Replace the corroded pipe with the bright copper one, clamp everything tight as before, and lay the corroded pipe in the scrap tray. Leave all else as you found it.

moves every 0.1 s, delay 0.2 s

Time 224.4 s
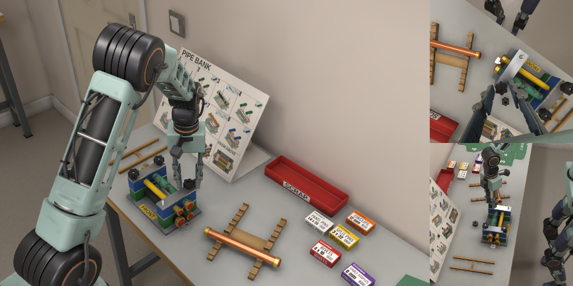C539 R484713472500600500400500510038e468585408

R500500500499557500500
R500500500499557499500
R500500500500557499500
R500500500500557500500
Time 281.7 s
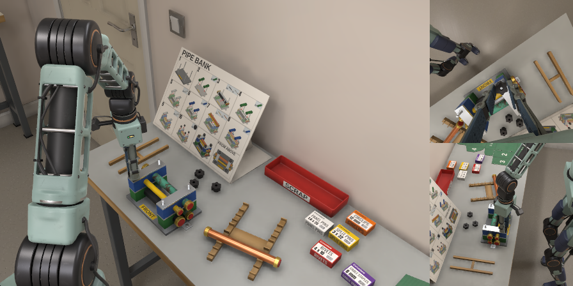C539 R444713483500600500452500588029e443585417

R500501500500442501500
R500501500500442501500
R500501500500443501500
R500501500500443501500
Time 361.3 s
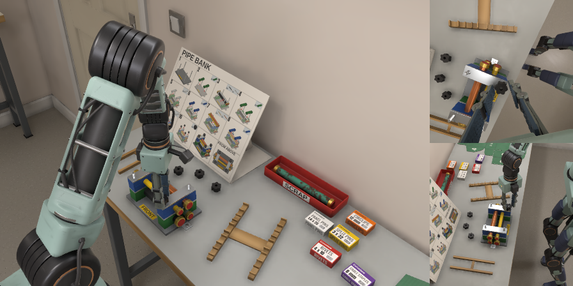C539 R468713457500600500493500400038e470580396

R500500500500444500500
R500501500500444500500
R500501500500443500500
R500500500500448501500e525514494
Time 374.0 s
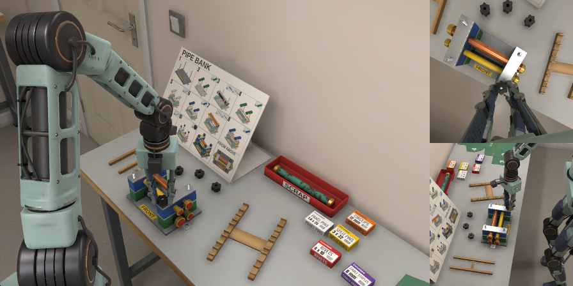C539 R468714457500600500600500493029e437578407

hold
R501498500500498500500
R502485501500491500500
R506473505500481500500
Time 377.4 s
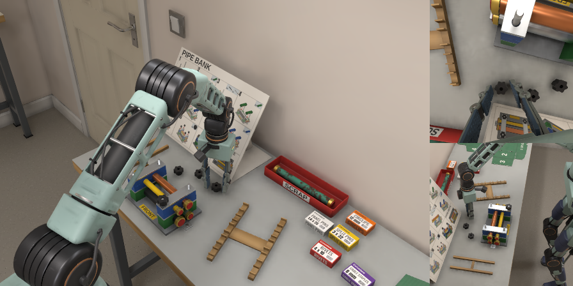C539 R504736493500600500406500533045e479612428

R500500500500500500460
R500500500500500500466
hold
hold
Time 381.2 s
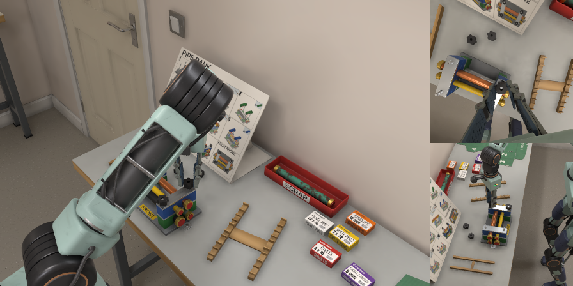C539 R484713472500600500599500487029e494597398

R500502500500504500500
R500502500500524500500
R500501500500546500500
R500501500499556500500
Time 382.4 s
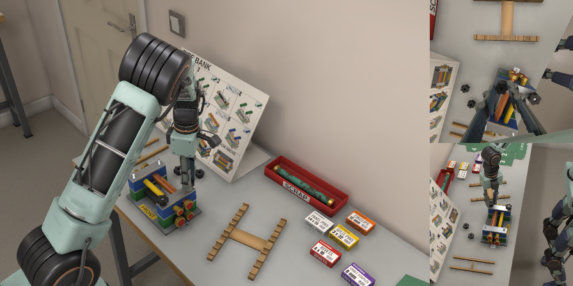C539 R485713472500600501466501406029e478588403

R499501500499558500500
R499501500499558501500
R499501500499558501500
R499501500499557501500
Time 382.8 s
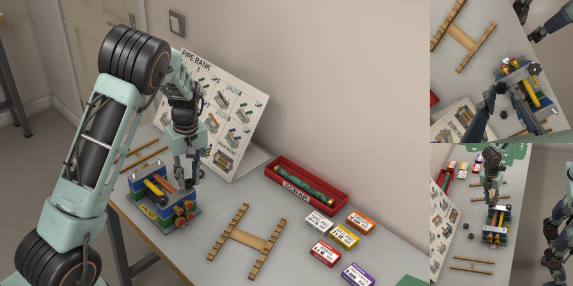C539 R484712472501600501406501465029e470585406

R499501500499557501500
R499501500499558501500
R499501500499557500500
R499501500499558500500
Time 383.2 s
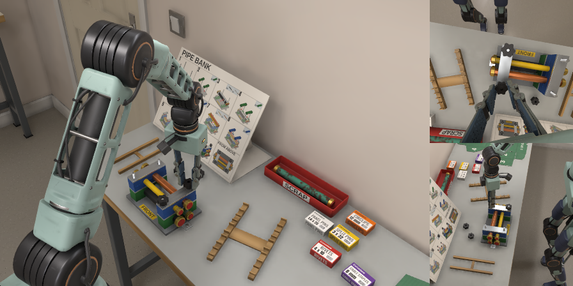C539 R484712472500600500413500549029e463584409

R499501500500557500500
R499501500500558500500
R499501500499558500500
R499501500499558500500
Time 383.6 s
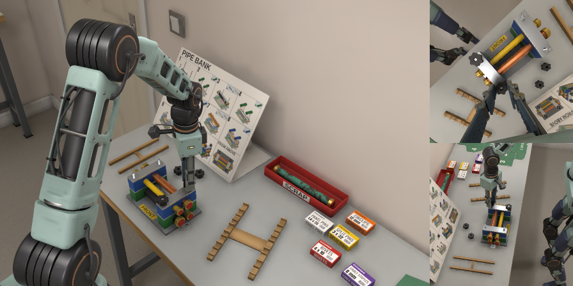C539 R484712472500600500482500598029e457584412

R499501500499557500500
R500501500499557500500
R500501500499557500500
R500501500499557500500
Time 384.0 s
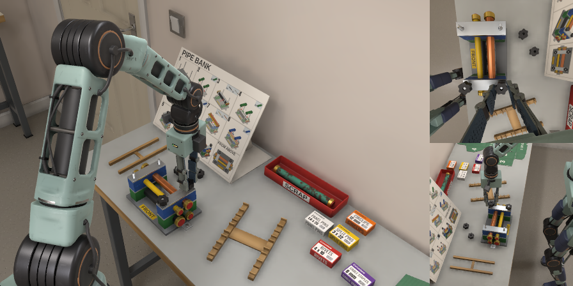C539 R484712472500600501564500576029e450585415

R500501500499557500500e487504507
R500501499499557500500
R500501499499554500500
R500501499499533500500
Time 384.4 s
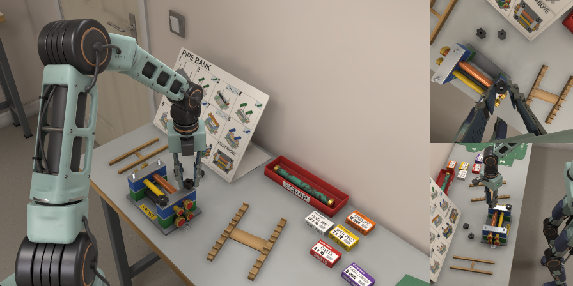C539 R484712472500600501599500511029e444586418

R500501500499511500500
hold
hold
R500501499500498500510
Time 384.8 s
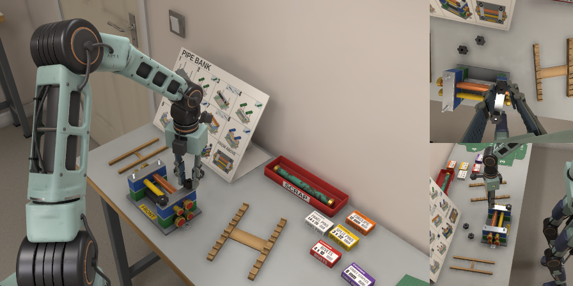C539 R484712472500600500592500460029e439588420

R500501499500492500509
R500500500500473500500
R500499501500453500500
R501499501500444501500
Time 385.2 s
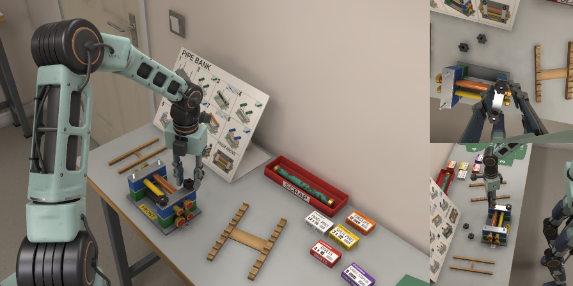C539 R484713472500600500595500470038e440588420

R500500500500443501500
R500500500500443500500
R500500500501443500500
R500500500501443501500
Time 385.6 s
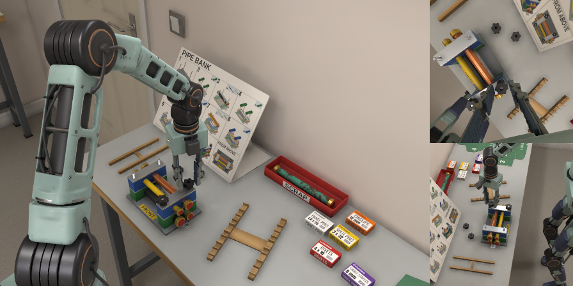C539 R484713472500600500587500550038e446586417

R500500500500443501500
R500500500500443500500
R500500500500443500500
R500500500500443501500
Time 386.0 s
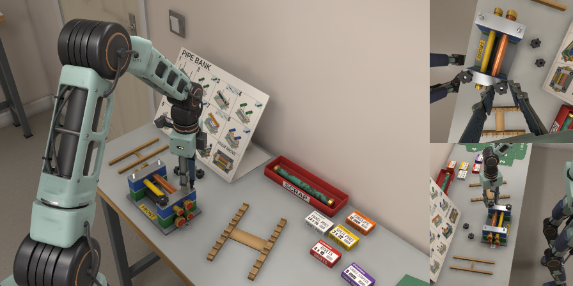C539 R484713472500600500517500599038e453585414

R500500500500443501500
R500500500501443500500
R500500500501444500500
R500500500500443501500
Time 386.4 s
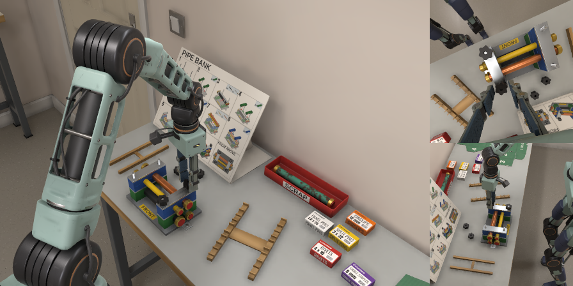C539 R484713472500600500435500576038e459585411

R500501500500442501500
R500500500500443500500
R500500499500444500500
R500500500500443500500
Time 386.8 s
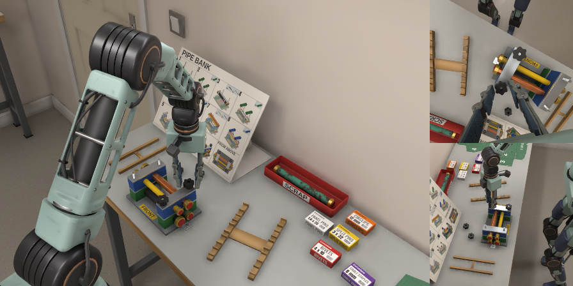C539 R484713472500600500400500500038e466585408

R500500500501444500500
R500500500501442501500
R500500500500443501500
R500500500500443500500e520508493
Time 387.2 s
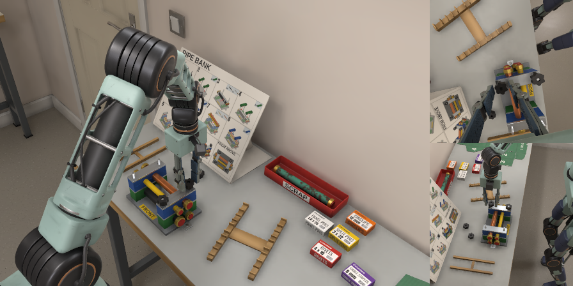C539 R484713472500600500435500424038e473586406

R500500500500443500500
R500500500501443500500
R500500500501443500500
R500500500500443500500
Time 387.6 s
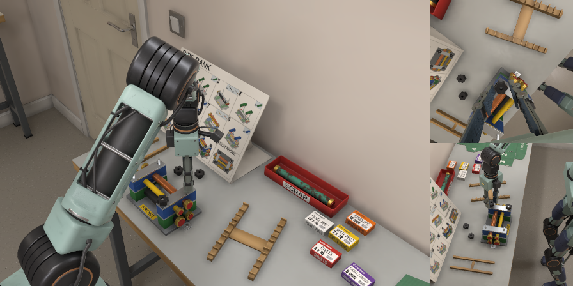C539 R484713472500600500517500401038e481590403

R500501500500443500500
R500501500500443500500
R500500500500448500500
R500500500500467501500
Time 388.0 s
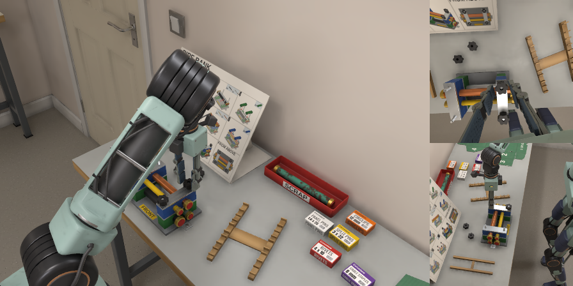C539 R484713472500600500586500449038e489594400

R500500500500488501500
hold
hold
R500500500500503500483
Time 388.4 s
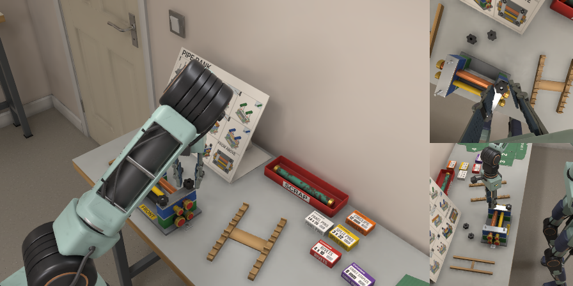C539 R484713472500600500599500488038e494597398

R500500500500508500500
R500500500500527500500
R499500500500547500500
R499500500499555499500
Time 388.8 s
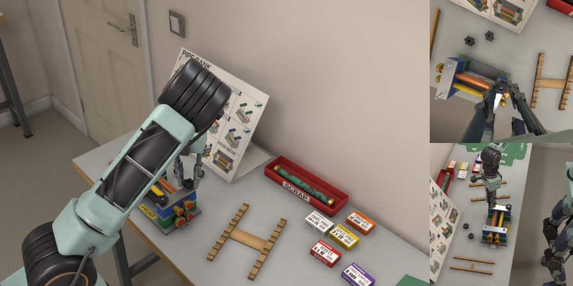C539 R484713472500600500597500477030e494597398

R499500500499557500500
R499500500500557500500
R499500500499558500500
R499500500499557500500
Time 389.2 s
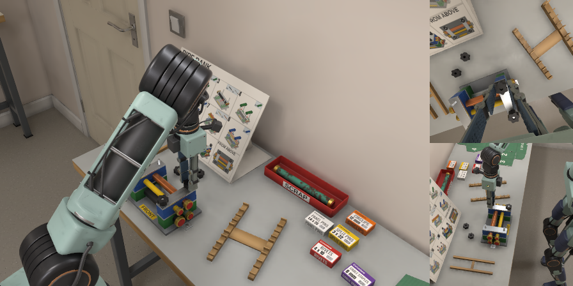C539 R484713472500600500549500413030e486592401

R499500500499557499500
R499500500499558500500
R499500500499557500500
R499500500499556500500
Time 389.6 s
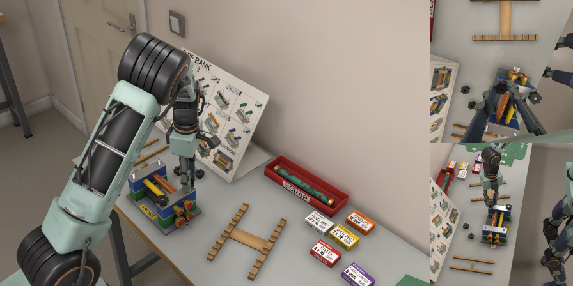C539 R484713472500600500475500403030e478588404

R499500500499557500500
R499500500499557500500
R499500500499557500500
R499500500499557500500
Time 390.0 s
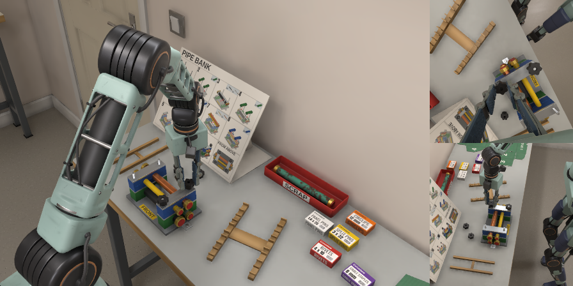C539 R484713472500600500405500467030e470586407

R499500500500557500500
R499500500500557500500
R499500500500557500500
R499500500500558500500
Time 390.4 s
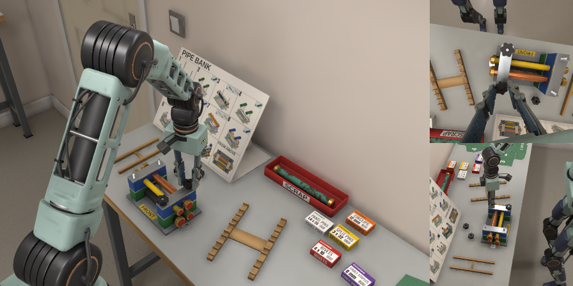C539 R484713472500600500409500542030e463585410

R499500500499557500500
R499500500499556500500
R499500500500557500500e489501505
R499500500499557500500
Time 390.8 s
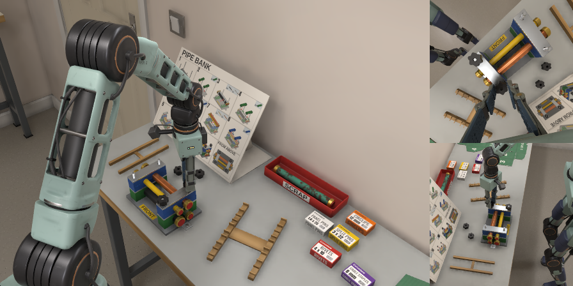C539 R484713472500600500483500599030e456585412

R499500500499558500500
R499500500499557500500
R499500500499558500500
R499500500499557500500
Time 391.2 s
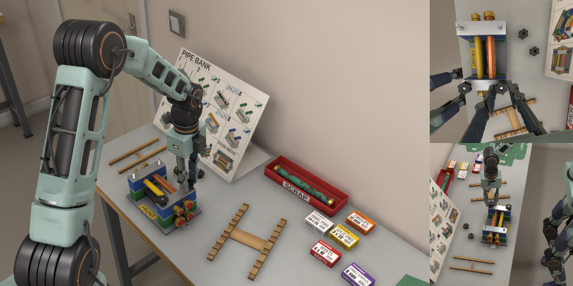C539 R484713472500600500556500583030e451585415

R499500500499558500500
R499500500499557500500
R499500500499553500500
R499500500499533500500
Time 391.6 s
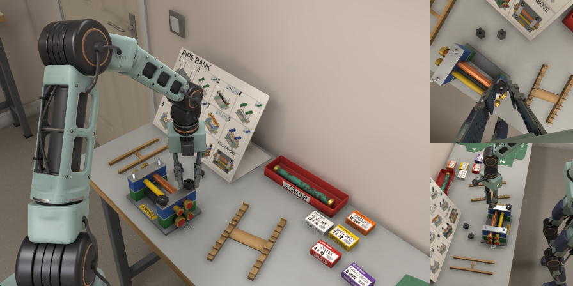C539 R484713472500600500600500499030e444586418

R499500500500511500500
hold
hold
R499500500500498500510
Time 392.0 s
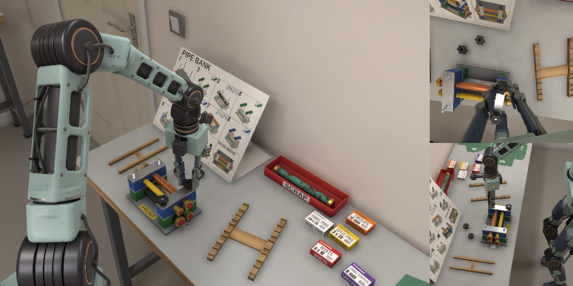C539 R484713472500600500592500460030e439588420

R499500500500492500508
R499500500500472500500
R501500499500453500500
R502500499500445500500
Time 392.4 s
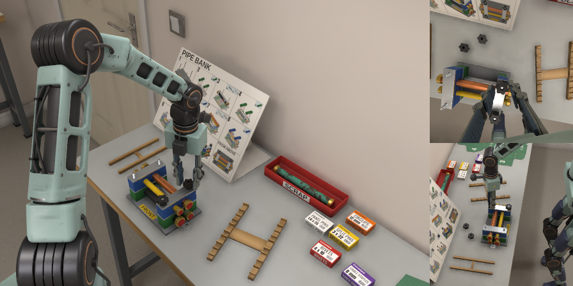C539 R484713472500600500595500470038e440588420

R500500500500443501500
R500500500500442501500
R500500500500443500500
R500500500501443500500
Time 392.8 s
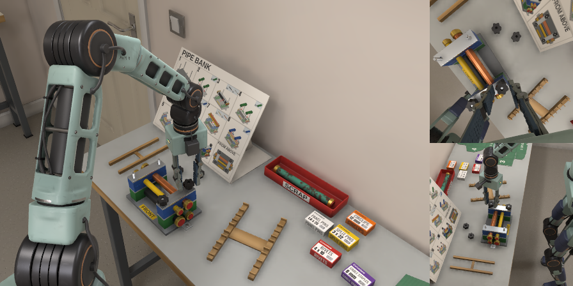C539 R484713472500600500591500541038e446586417

R500500500501443501500
R501500500500442501500
R500500500500443500500
R499500500500444500500
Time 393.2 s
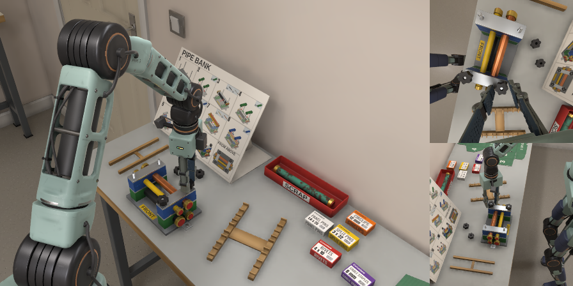C539 R484713472500600500517500599038e453585414

R500500499500443500500
R501500500500443501500
R500500500500443501500
R500500500501443501500
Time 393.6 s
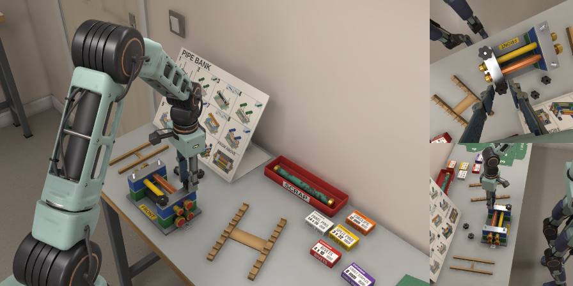C539 R484713472500600500436500576038e459585411

R500500500501442500500
R500500500500443500500
R499501500500443500500
R500501500500443500500
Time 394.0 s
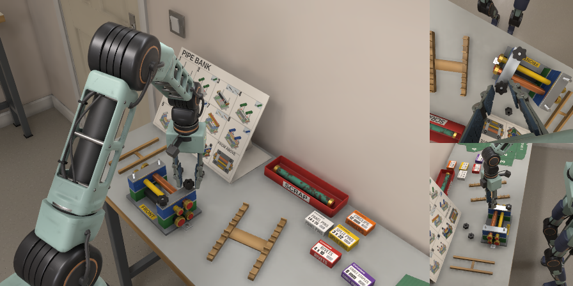C539 R484713472500600500400500500038e466585408

R500500500500443500500
R500500500500443501500e521505492
R500500500500443501500
R501500500501443500500
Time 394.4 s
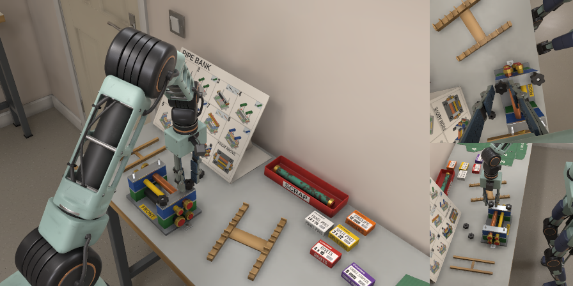C539 R484713472500600500436500423038e473587406

R500500500501443500500
R500500500500444500500
R500500500500443500500
R500500500500443500500
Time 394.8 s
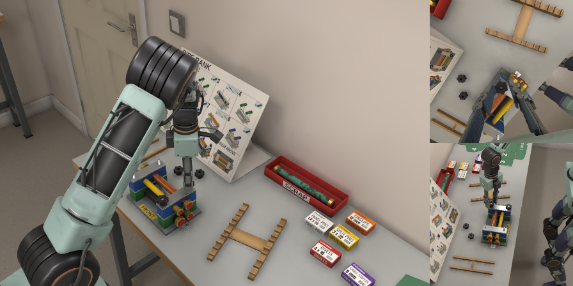C539 R484713472500600500517500401038e481589403

R500500500500442501500
R500501500500443501500
R500501500501447500500
R500500500501467500500
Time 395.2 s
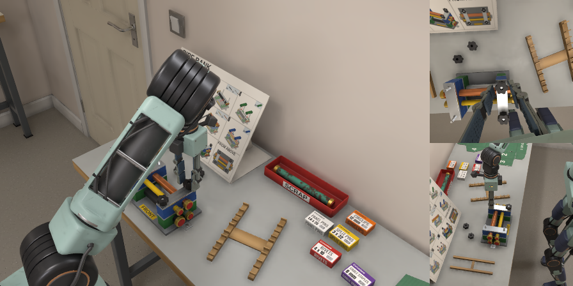C539 R484713472500600500586500449038e489594400

R500500500500489500500
R500500500
hold
R500500500500501500483
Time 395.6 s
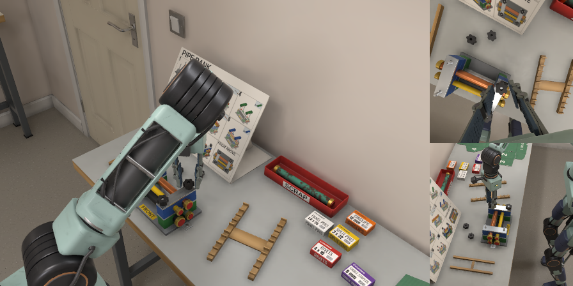C539 R484713472500600500599500488038e494597398

R500500500500502500500
R500500500500508500500
R499500500500527500500
R499500500500547500500
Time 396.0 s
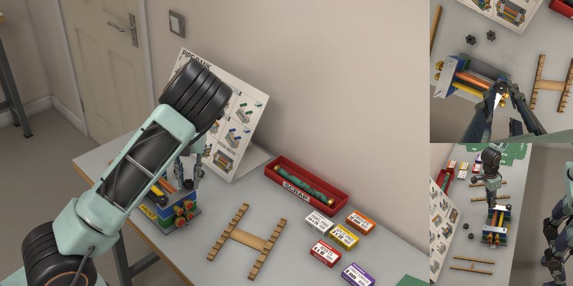C539 R484713472500600500599500485029e494597398

R499500500499555500500
R499500500499557500500
R499500500500558500500
R499500500500558500500
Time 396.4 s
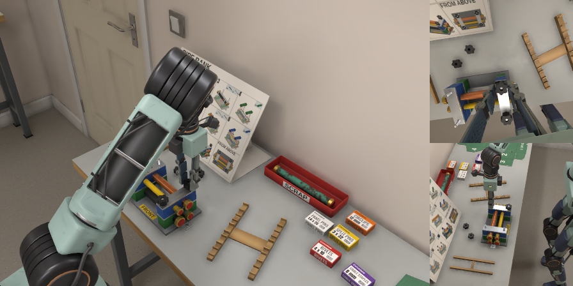C539 R484713472500600500567500425029e488593400

R499500500499557500500
R499500500499558500500
R499500500499558500500
R499500500499557500500
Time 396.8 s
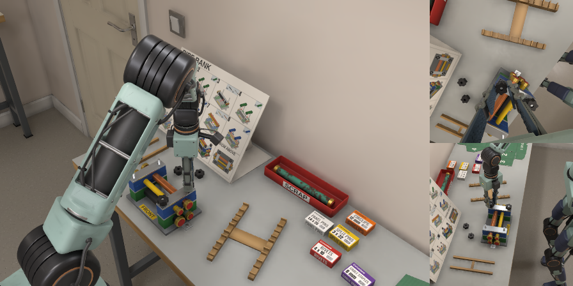C539 R484713472500600500486500401029e480589403

R499500500499558500500
R499500500499557500500
R499500500499556500500
R499500500499557500500
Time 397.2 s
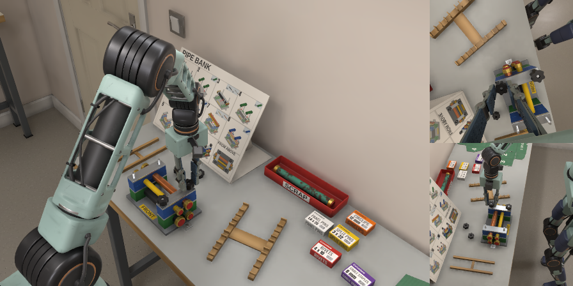C539 R484713472500600501415501448029e472586406

R499500500499558501500e488499506
R499500500499557501500
R499500500499557500500
R499500500499557500500
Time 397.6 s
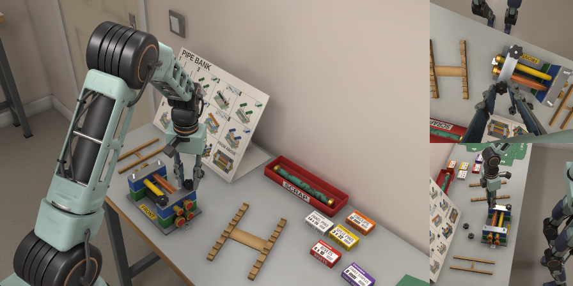C539 R484713472500600500405500532029e465585409

R499500500500558500500
R499500500500558500500
R499500500499556500500
R500500500499557500500
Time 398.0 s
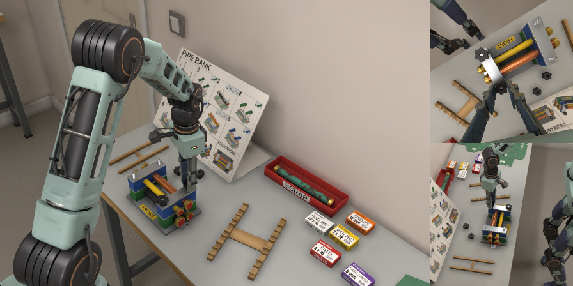C539 R484713472500600500463500593029e459585412

R499500500499557500500
R499500500499558500500
R499500500499557500500
R499500500499557500500
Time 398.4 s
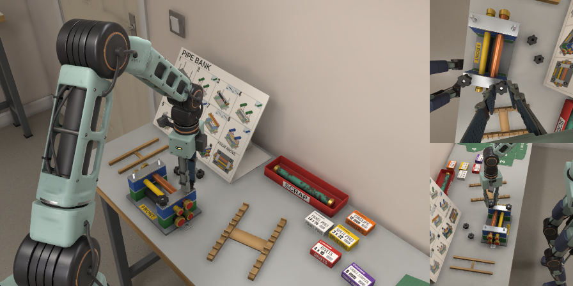C539 R484713472500600501547500588029e452585415

R499500500499557500500
R499500500499557500500
R499500500499558500500
R499500500499553500500
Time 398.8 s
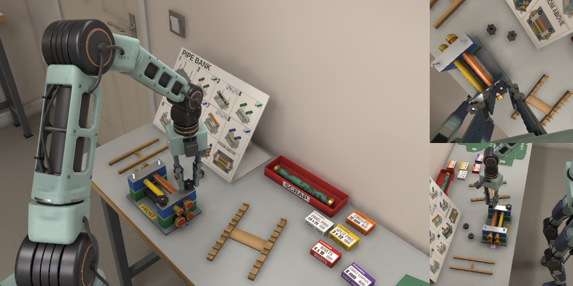C539 R484713472500600501598500521029e445586417

R499499500499533500500
R499499500499512501500
hold
hold
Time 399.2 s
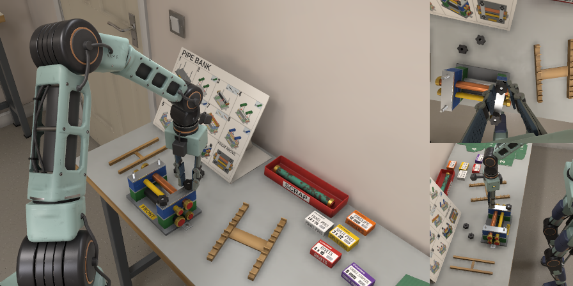C539 R484713472500600500592500460029e439588421

R499499500500497500510
R499499500500491500509
R500500499500473501500
R502501499500454501500
